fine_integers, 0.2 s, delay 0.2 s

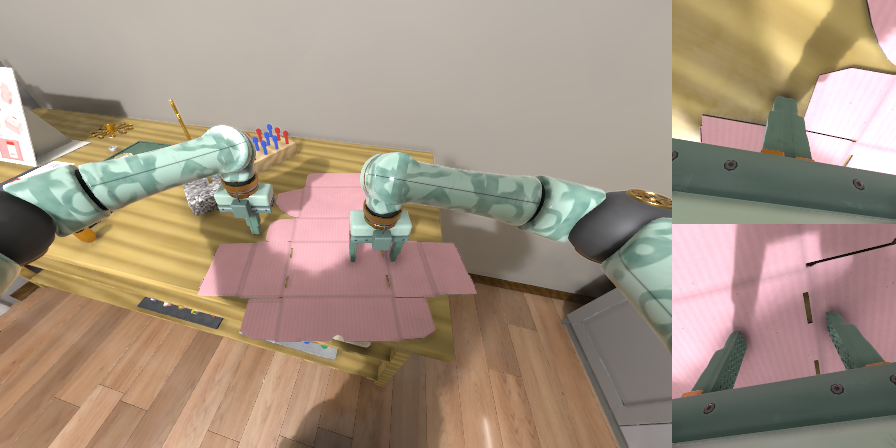R 523 -84 15, 1 0 -100, 1 -100 0, 80. L 602 199 21, 0 4 -100, 0 -100 -4, 0. Base. Head 0 46. Camera 221 0 428, 70 0 -72, 0 -100 0
52264,-8387,1480,-31401,-176,-109,8003,60162,19886,2099,-31065,-46,18,0,0,0,0,-3,8034

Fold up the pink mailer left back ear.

52203,-8395,38,-31386,-174,-12,8000,60538,19740,231,-31069,-32,-83,115,-4,23,5,-20,8039
